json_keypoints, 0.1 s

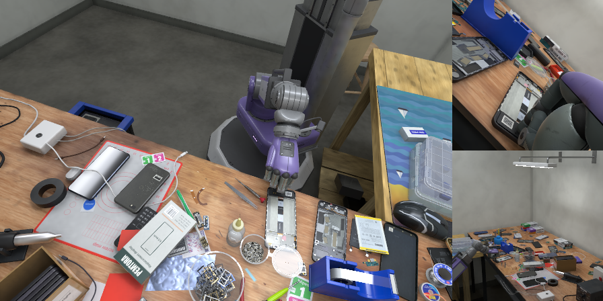R 344 504 18, 15 23 -96, 52 81 27, 0, tips 22 45 80, 18 50 119, 6 36 87, -8 31 78, -20 32 71. Camera 661 742 601, -32 -54 -78, -90 42 8
{"arm": {"points": [325.8, 476.9, 133.3, 338.4, 496.3, 15.1, 348.8, 512.5, 20.5], "thumb": [21.6, 45.1, 80.3], "index": [18.0, 49.8, 119.3], "middle": [6.0, 36.2, 87.1], "ring": [-8.4, 31.5, 78.2], "little": [-19.7, 31.7, 71.0]}}

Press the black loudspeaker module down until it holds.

{"arm": {"points": [326.2, 476.8, 128.1, 338.7, 496.1, 9.9, 349.1, 512.2, 15.4], "thumb": [21.6, 45.7, 81.0], "index": [18.0, 49.2, 119.6], "middle": [6.4, 36.2, 87.2], "ring": [-8.4, 31.4, 78.1], "little": [-19.6, 31.7, 70.9]}}
